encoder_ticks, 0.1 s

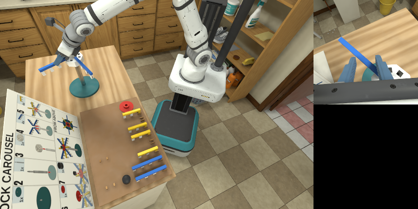R joints 54 26 90 -26 27 -143, 430 -594 1109, 20 -62 -76, -95 -31 0, 39. Torso joints 494. Base. Camera 892 -51 1605, -60 -10 -80, -28 96 9
2668,2347,3067,1756,2360,416,39,494,0,0,2048

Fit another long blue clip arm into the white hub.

2671,2339,3079,1799,2341,349,39,494,0,0,2048
